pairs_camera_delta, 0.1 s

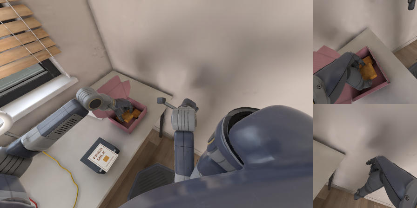R 130 39 557, -4 40 92, 59 -73 34, 72, tips 15 -12 123, 16 105 124, 6 44 75, -10 40 66, -22 39 60. L -164 63 589, 0 70 71, -53 60 -60, 31, tips 15 -14 124, 15 -76 125, 6 -44 66, -10 -41 59, -22 -41 53. Base. Camera 607, 0 -60 -80

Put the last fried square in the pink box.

R: position x=+0 y=+0 z=+0 rotation rx=+0.1 ry=+0.0 rz=+0.0 grip=-1 thumb thumb_x=+0 thumb_y=+0 thumb_z=+0 index index_x=+0 index_y=+0 index_z=+0 middle middle_x=+0 middle_y=-1 middle_z=+0 ring ring_x=+0 ring_y=+0 ring_z=+1 little little_x=+0 little_y=+0 little_z=+0 | L: position x=-1 y=+19 z=+25 rotation rx=-0.1 ry=+0.3 rz=+0.4 grip=-15 thumb thumb_x=+0 thumb_y=-6 thumb_z=+0 index index_x=+0 index_y=+6 index_z=+0 middle middle_x=+0 middle_y=+0 middle_z=+0 ring ring_x=+0 ring_y=+0 ring_z=+0 little little_x=+1 little_y=+1 little_z=+1 | base forward=+0 left=+0 turn_left=+0.0
